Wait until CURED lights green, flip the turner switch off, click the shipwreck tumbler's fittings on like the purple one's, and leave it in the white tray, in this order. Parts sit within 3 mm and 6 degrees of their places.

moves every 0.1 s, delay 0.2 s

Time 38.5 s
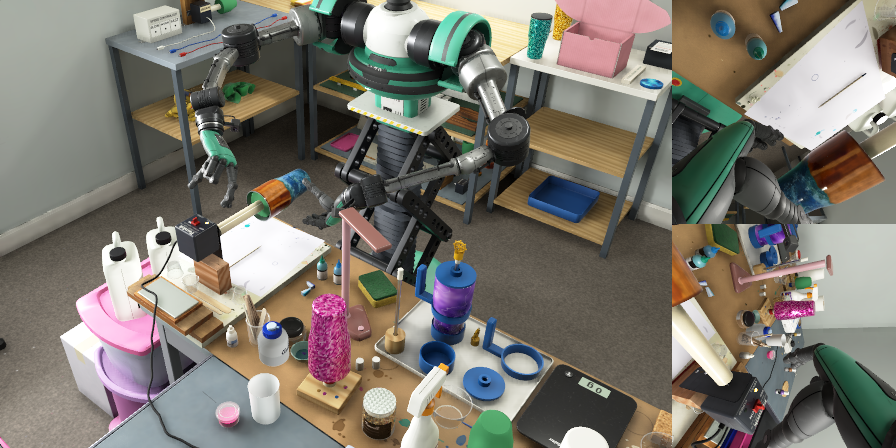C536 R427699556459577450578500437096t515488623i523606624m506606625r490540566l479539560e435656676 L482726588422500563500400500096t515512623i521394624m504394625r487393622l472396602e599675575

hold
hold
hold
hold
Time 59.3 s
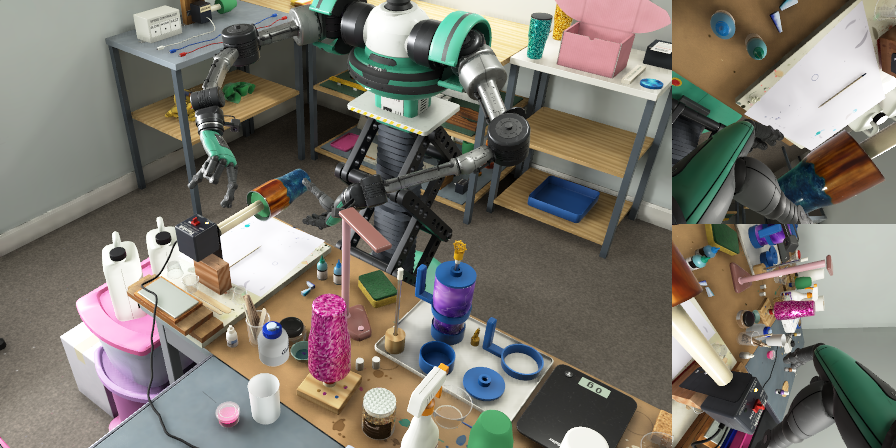C536 R427699556459577450578500437096t515488623i523606624m506606625r490540566l479539560e435656676 L482726588422500563500400500096t515512623i521394624m504394625r487393622l472396602e599675575

hold
hold
hold
hold
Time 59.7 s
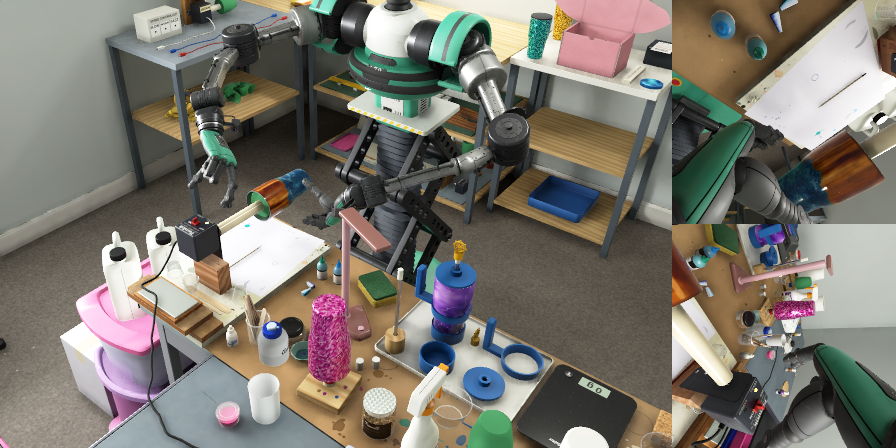C536 R427699556459577450578500437096t515488623i523606624m506606625r490540566l479539560e435656676 L482726588422500563500400500096t515512623i521394624m504394625r487393622l472396602e599675575

hold
hold
hold
hold
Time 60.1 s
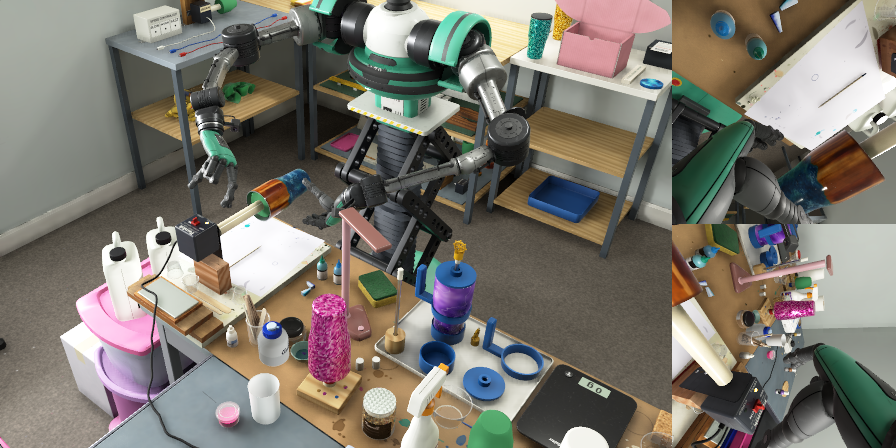C536 R427699556459577450578500437096t515488623i523606624m506606625r490540566l479539560e435656676 L482726588422500563500400500096t515512623i521394624m504394625r487393622l472396602e599675575

hold
hold
hold
hold
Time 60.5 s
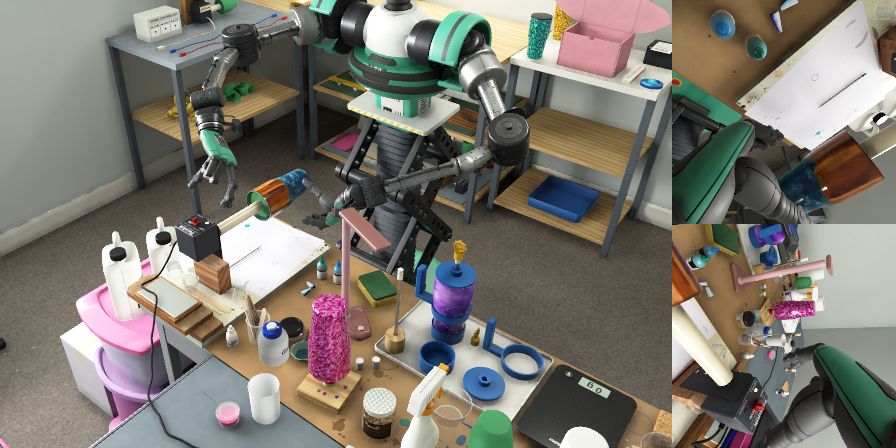C536 R427699556459577450578500437096t515488623i523606624m506606625r490540566l479539560e435656676 L482726588422500563500400500096t515512623i521394624m504394625r487393622l472396602e599675575

hold
hold
hold
hold
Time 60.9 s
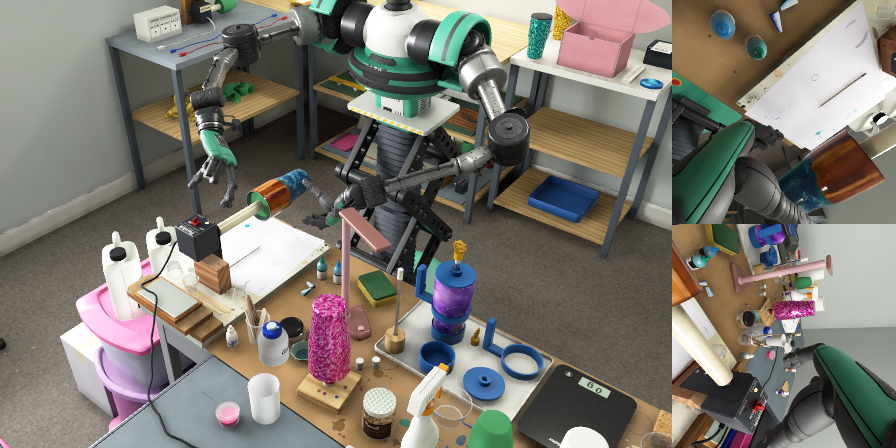C536 R427699556459577450578500437096t515488623i523606624m506606625r490540566l479539560e435656676 L482726588422500563500400500096t515512623i521394624m504394625r487393622l472396602e599675575

hold
hold
hold
hold
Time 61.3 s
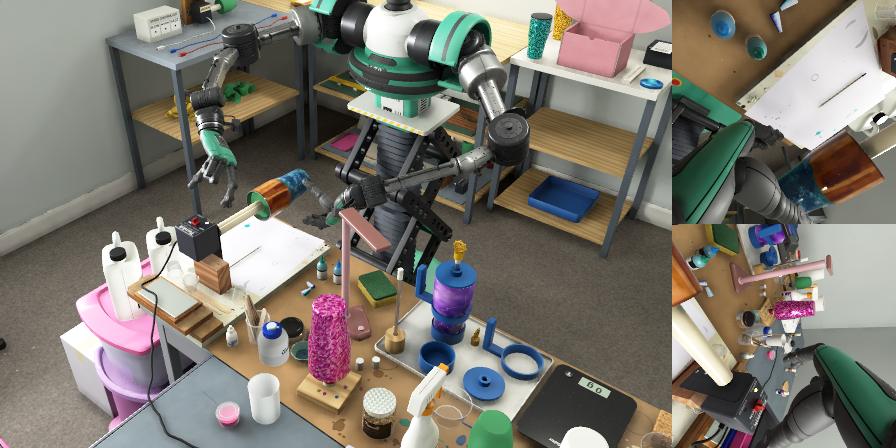C536 R427699556459577450578500437096t515488623i523606624m506606625r490540566l479539560e435656676 L482726588422500563500400500096t515512623i521394624m504394625r487393622l472396602e599675575

hold
hold
hold
hold
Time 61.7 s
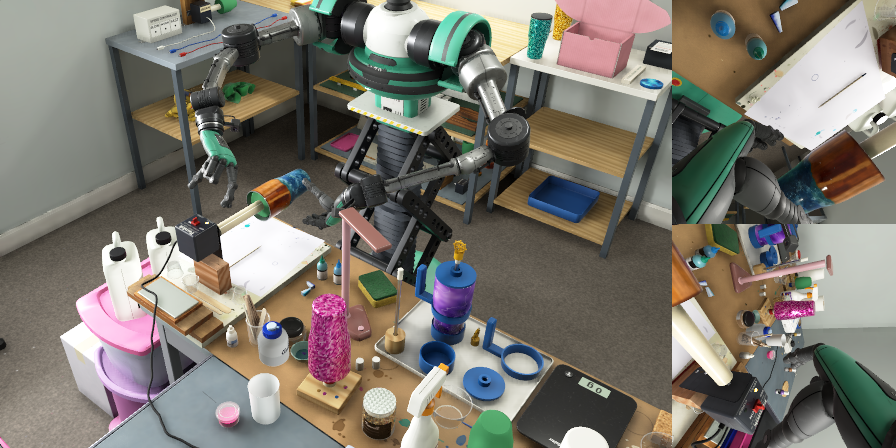C536 R427699556459577450578500437096t515488623i523606624m506606625r490540566l479539560e435656676 L482726588422500563500400500096t515512623i521394624m504394625r487393622l472396602e599675575

hold
hold
hold
hold
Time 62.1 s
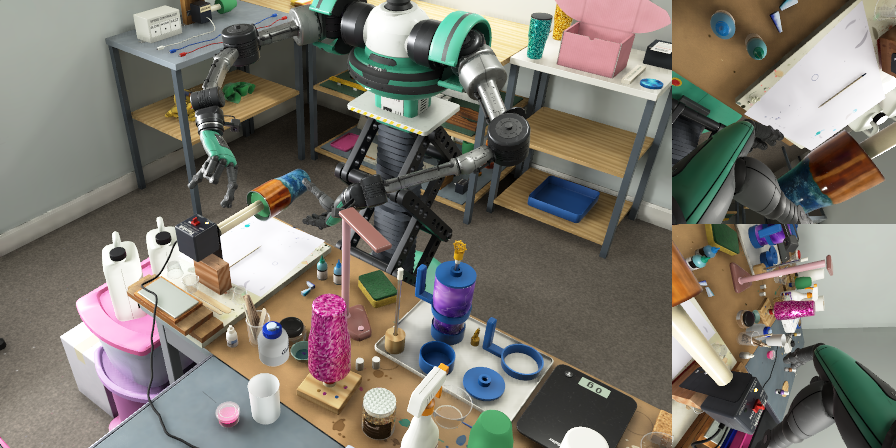C536 R427699556459577450578500437096t515488623i523606624m506606625r490540566l479539560e435656676 L482726588422500563500400500096t515512623i521394624m504394625r487393622l472396602e599675575

hold
hold
hold
hold
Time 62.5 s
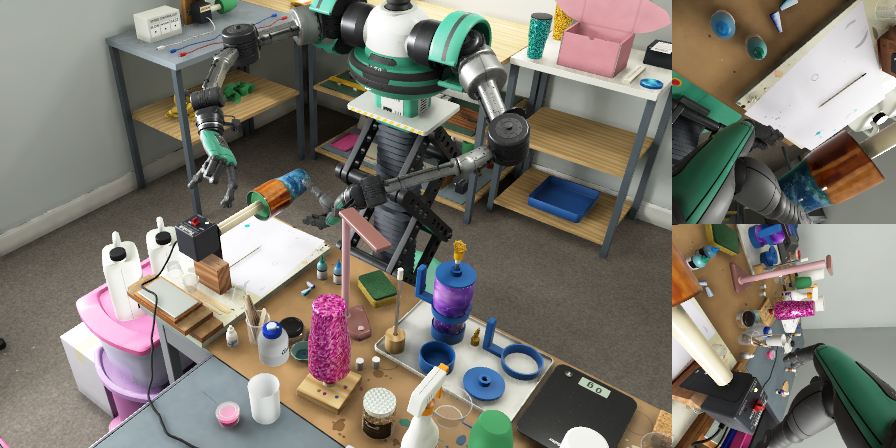C536 R427699556459577450578500437096t515488623i523606624m506606625r490540566l479539560e435656676 L482726588422500563500400500096t515512623i521394624m504394625r487393622l472396602e599675575

hold
hold
hold
hold
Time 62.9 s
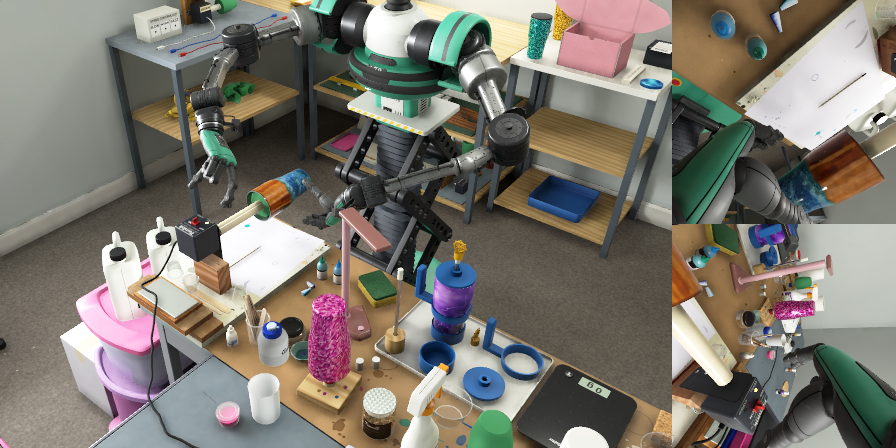C536 R427699556459577450578500437096t515488623i523606624m506606625r490540566l479539560e435656676 L482726588422500563500400500096t515512623i521394624m504394625r487393622l472396602e599675575

hold
hold
hold
hold
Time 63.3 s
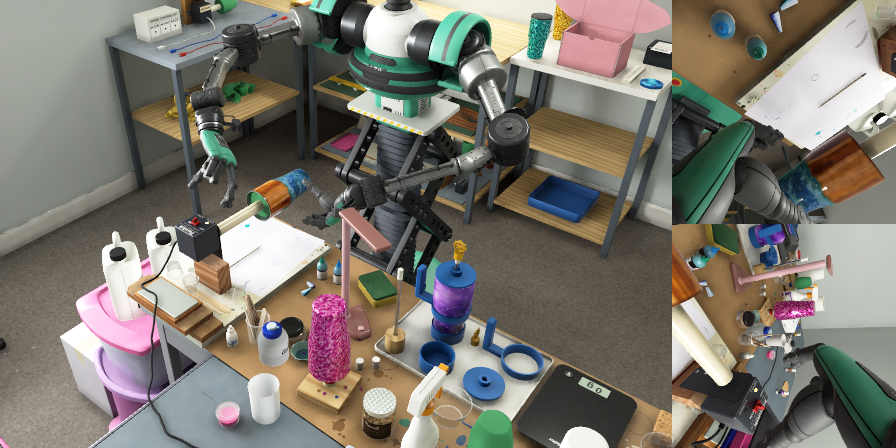C536 R427699556459577450578500437096t515488623i523606624m506606625r490540566l479539560e435656676 L482726588422500563500400500096t515512623i521394624m504394625r487393622l472396602e599675575

hold
hold
hold
hold
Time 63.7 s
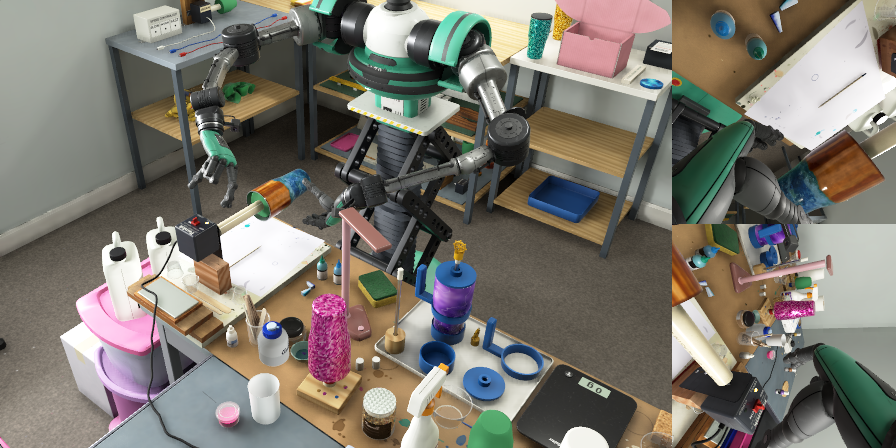C536 R427699556459577450578500437096t515488623i523606624m506606625r490540566l479539560e435656676 L482726588422500563500400500096t515512623i521394624m504394625r487393622l472396602e599675575

hold
hold
hold
hold
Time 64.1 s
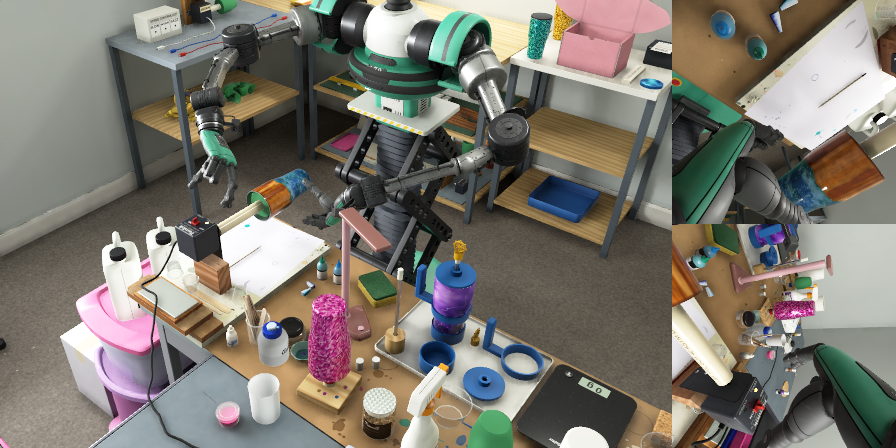C536 R427699556459577450578500437096t515488623i523606624m506606625r490540566l479539560e435656676 L482726588422500563500400500096t515512623i521394624m504394625r487393622l472396602e599675575

hold
hold
hold
hold
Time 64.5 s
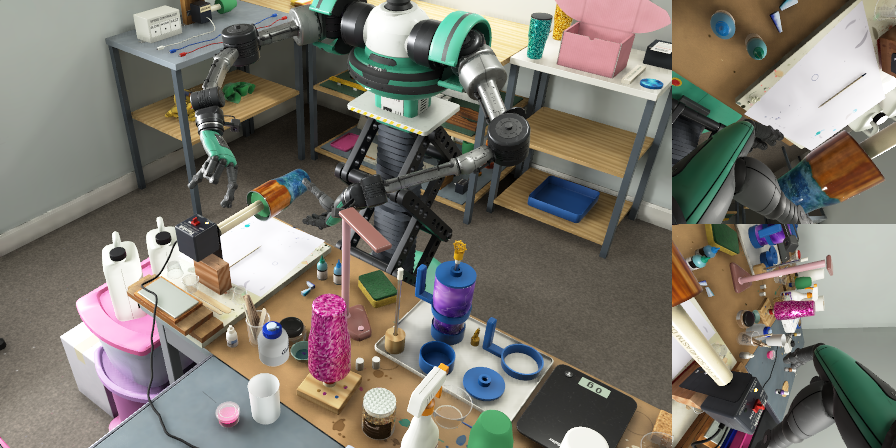C536 R427699556459577450578500437096t515488623i523606624m506606625r490540566l479539560e435656676 L482726588422500563500400500096t515512623i521394624m504394625r487393622l472396602e599675575

hold
hold
hold
hold
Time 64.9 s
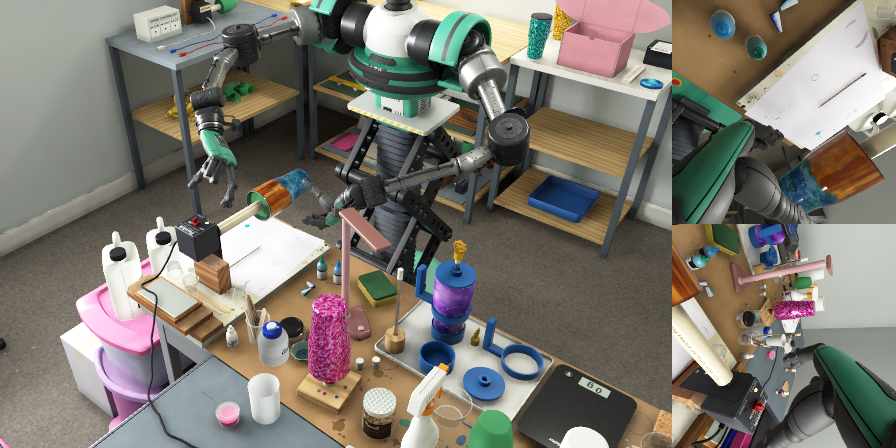C536 R427699556459577450578500437096t515488623i523606624m506606625r490540566l479539560e435656676 L482726588422500563500400500096t515512623i521394624m504394625r487393622l472396602e599675575

hold
hold
hold
hold
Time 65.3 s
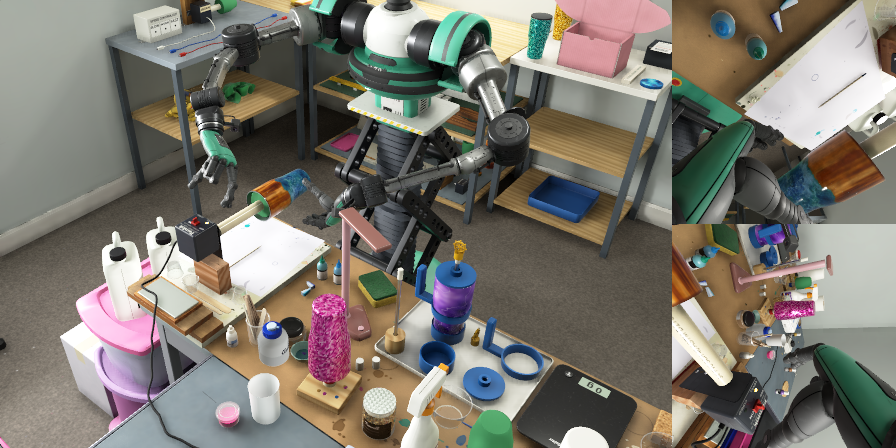C536 R427699556459577450578500437096t515488623i523606624m506606625r490540566l479539560e435656676 L482726588422500563500400500096t515512623i521394624m504394625r487393622l472396602e599675575

hold
hold
hold
hold
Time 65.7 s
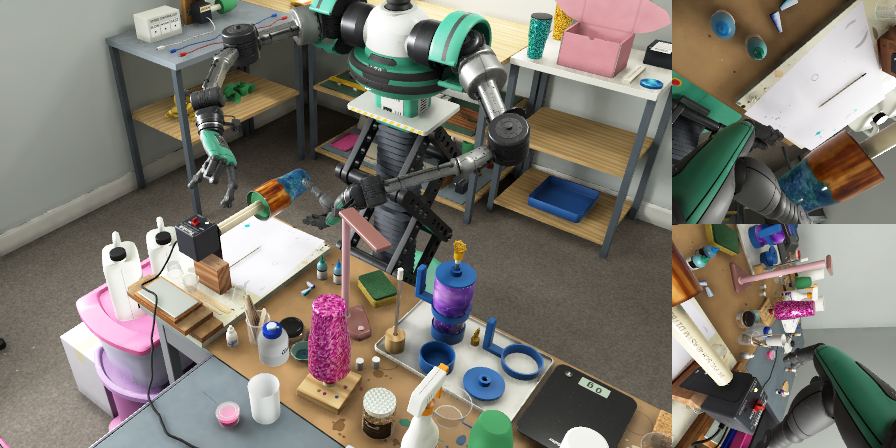C536 R427699556459577450578500437096t515488623i523606624m506606625r490540566l479539560e435656676 L482726588422500563500400500096t515512623i521394624m504394625r487393622l472396602e599675575

hold
hold
hold
hold
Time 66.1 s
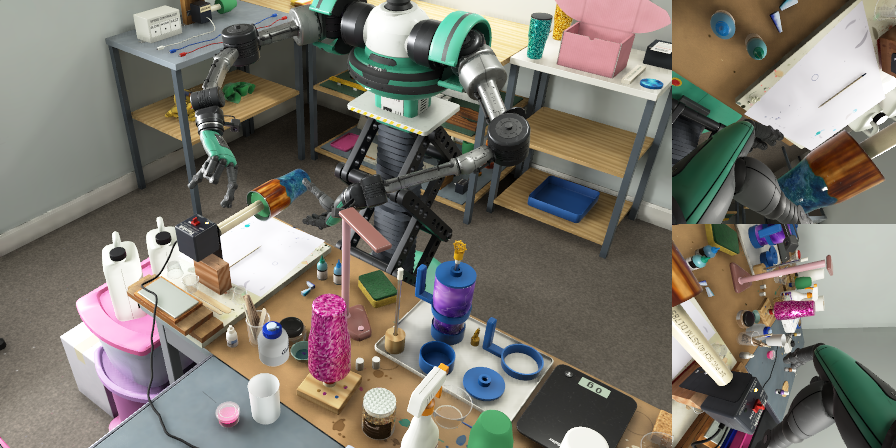C536 R427699556459577450578500437096t515488623i523606624m506606625r490540566l479539560e435656676 L482726588422500563500400500096t515512623i521394624m504394625r487393622l472396602e599675575

hold
hold
hold
hold
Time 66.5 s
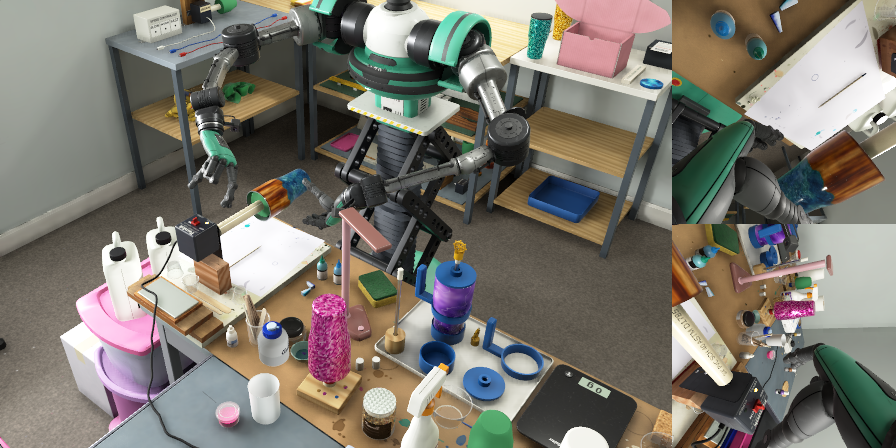C536 R427699556459577450578500437096t515488623i523606624m506606625r490540566l479539560e435656676 L482726588422500563500400500096t515512623i521394624m504394625r487393622l472396602e599675575

hold
hold
hold
hold
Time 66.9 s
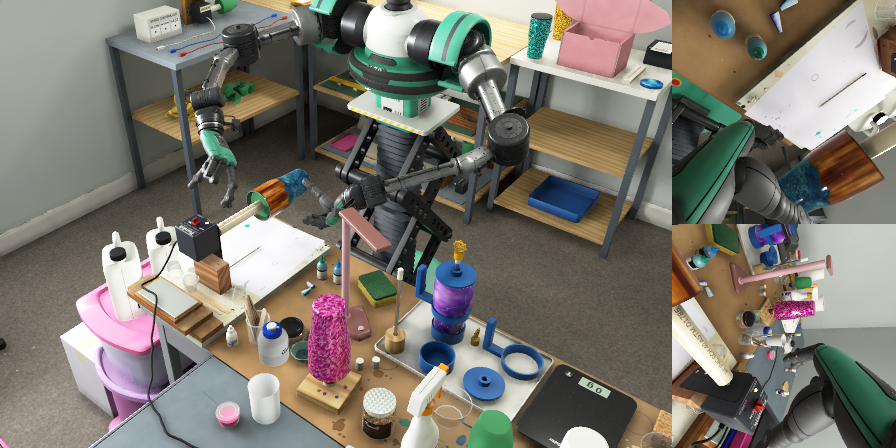C536 R427699556459577450578500437096t515488623i523606624m506606625r490540566l479539560e435656676 L482726588422500563500400500096t515512623i521394624m504394625r487393622l472396602e599675575

hold
hold
hold
hold
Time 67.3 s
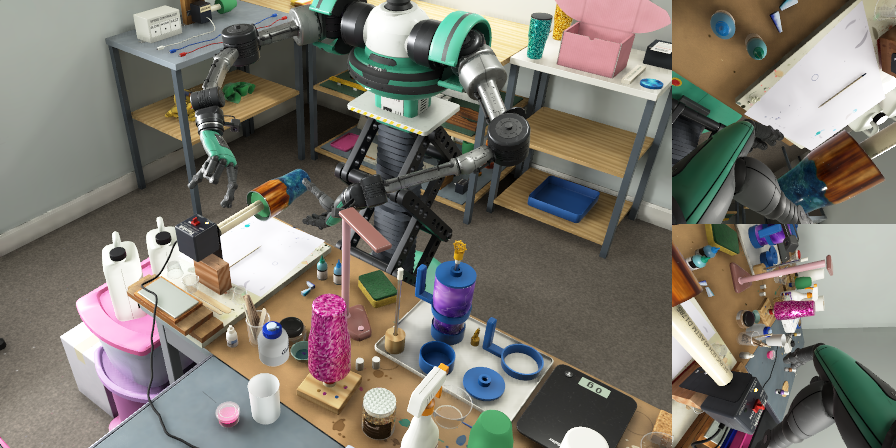C536 R427699556459577450578500437096t515488623i523606624m506606625r490540566l479539560e435656676 L482726588422500563500400500096t515512623i521394624m504394625r487393622l472396602e599675575

hold
hold
hold
hold
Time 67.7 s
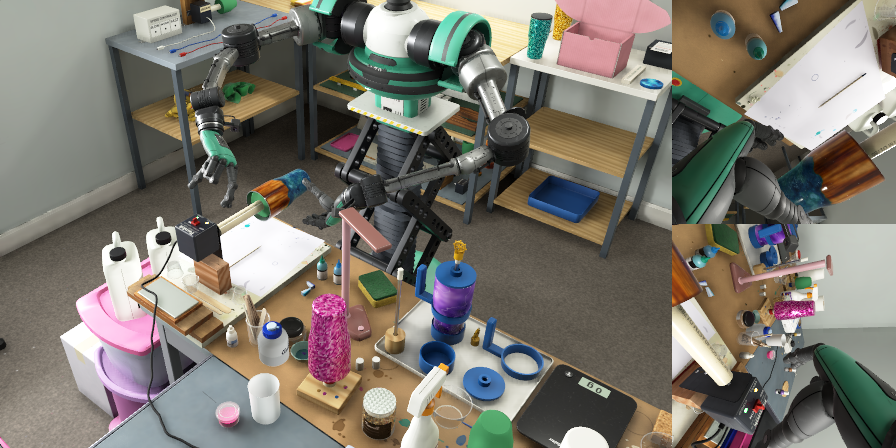C536 R427699556459577450578500437096t515488623i523606624m506606625r490540566l479539560e435656676 L482726588422500563500400500096t515512623i521394624m504394625r487393622l472396602e599675575

hold
hold
hold
hold
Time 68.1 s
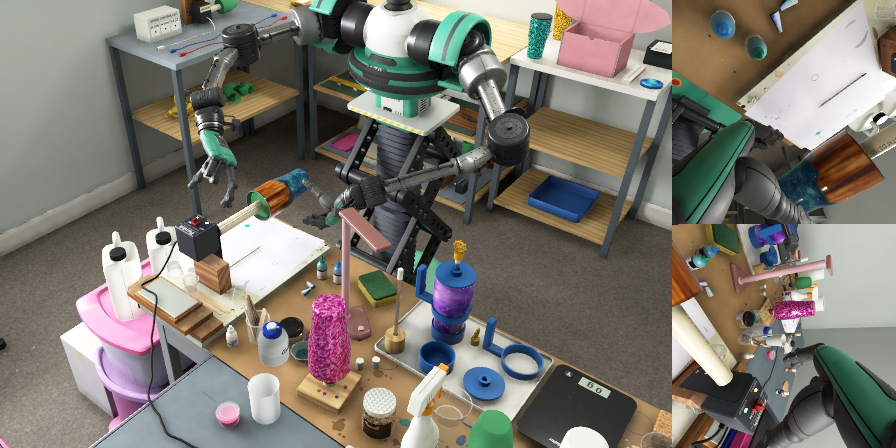C536 R427699556459577450578500437096t515488623i523606624m506606625r490540566l479539560e435656676 L482726588422500563500400500096t515512623i521394624m504394625r487393622l472396602e599675575

hold
R500502491
R499505482
R499510474
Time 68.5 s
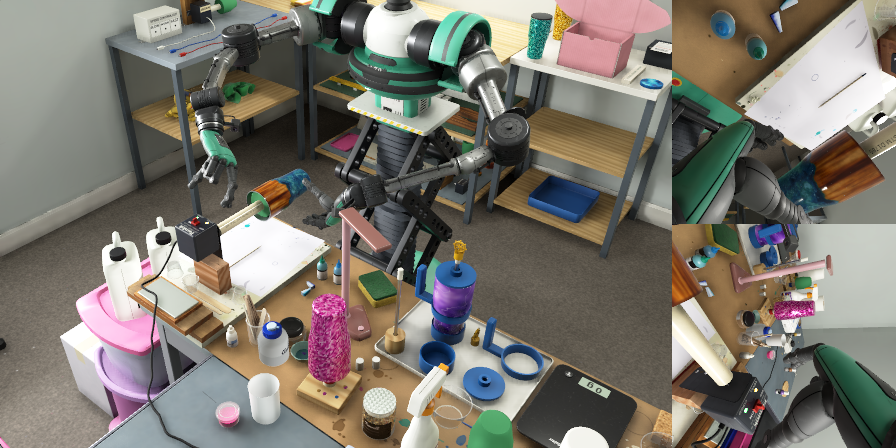C536 R427699555459577450577500437096t515488623i523606624m506606625r490540566l479539560e436656674 L482726588422500563500400500096t515512623i521394624m504394625r487393622l472396602e599675575

R499513471
R500517474
R501518480
R502516488
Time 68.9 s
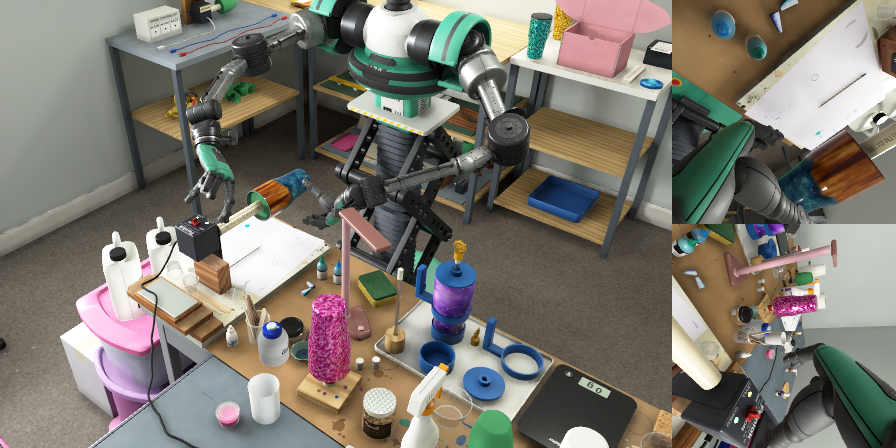C536 R426704545460577451578500437096t515488623i523606624m506606625r490540566l479539560e443659664 L482726588422500563500400500096t515512623i521394624m504394625r487393622l472396602e599675575

R504513494
R504508496
R505503496
R505501496
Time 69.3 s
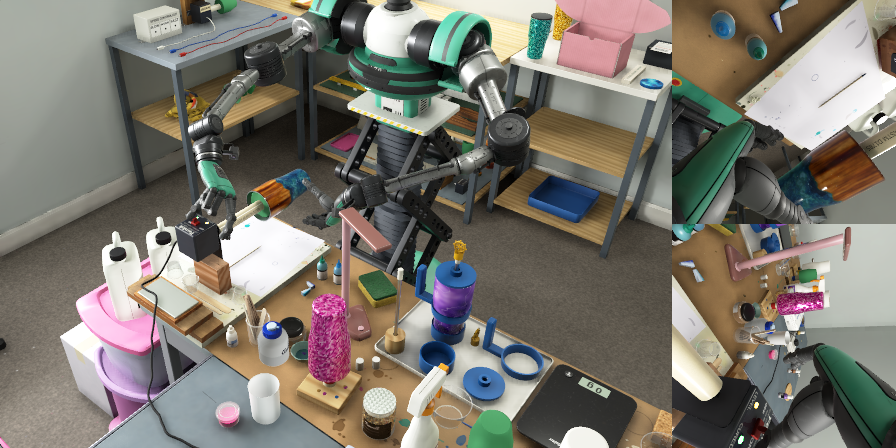C536 R428710540459577451578500437096t515488623i523606624m506606625r490540566l479539560e453662655 L482726588422500563500400500096t515512623i521394624m504394625r487393622l472396602e599675575

R506500496
R506500496
R506499496t501504502
R503499497
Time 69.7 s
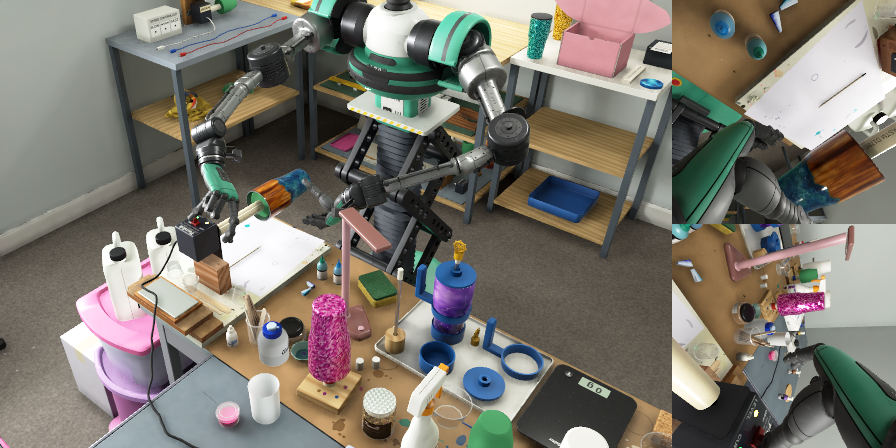C536 R429711539459577451577501437096t515485622i523606624m506606625r490540566l479539560e456662654 L482726588422500563500400500096t515512623i521394624m504394625r487393622l472396602e599675575

R502499498t501504501
R502500499
Rt500505502
Rt500506502
